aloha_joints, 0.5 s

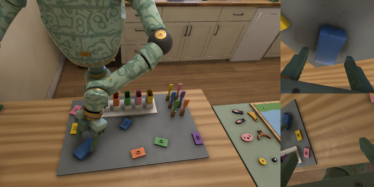R joints 26 38 0 122 118 -138 90, 427 -278 246, 30 37 -88, 0 -92 -39, 110. L joints 72 24 -98 78 72 -53 -134, 561 69 56, 38 -28 -88, 57 82 -1, 64. Torso joints 425. Base. Camera 850 251 626, -69 4 -72, 1 100 4
[1.260, 0.416, -1.706, 1.366, 1.264, -0.920, -2.339, 0.58, 0.445, 0.663, 0.002, 2.127, 2.061, -2.414, 1.570, 1.00, 0.425, 0.000, 0.000, 0.000]

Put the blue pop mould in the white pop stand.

[1.212, 0.367, -1.710, 1.261, 1.240, -0.858, -2.393, 0.58, 0.445, 0.663, 0.002, 2.127, 2.061, -2.414, 1.570, 1.00, 0.425, 0.000, 0.000, 0.000]
